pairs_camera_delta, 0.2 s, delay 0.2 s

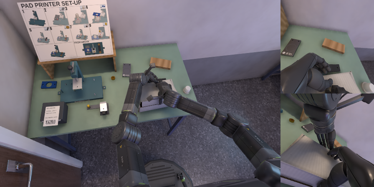R 112 5 1024, -7 39 92, -9 -92 38, 96, tips 14 -7 124, 21 104 124, 4 108 124, -13 103 121, -28 101 104. L 100 -84 1073, 70 33 63, 31 65 -69, 20, tips 12 -28 125, 21 -63 125, 4 -63 125, -13 -64 122, -27 -66 109. Base. Camera 1004, 5 -46 -89

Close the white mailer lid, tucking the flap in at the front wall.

R: position x=+13 y=+20 z=-57 rotation rx=-2.5 ry=+0.2 rz=+0.0 grip=-6 thumb thumb_x=+1 thumb_y=+0 thumb_z=+0 index index_x=+0 index_y=-4 index_z=+1 middle middle_x=+0 middle_y=-8 middle_z=+1 ring ring_x=+0 ring_y=-2 ring_z=+0 little little_x=+0 little_y=+0 little_z=+0 | L: position x=-34 y=-1 z=-41 rotation rx=+2.0 ry=-3.0 rz=+0.5 grip=+6 thumb thumb_x=+3 thumb_y=+1 thumb_z=+0 index index_x=+0 index_y=-4 index_z=+0 middle middle_x=+0 middle_y=-4 middle_z=+0 ring ring_x=+0 ring_y=-4 ring_z=-1 little little_x=+0 little_y=-3 little_z=+0 | base forward=+0 left=+0 turn_left=+0.0
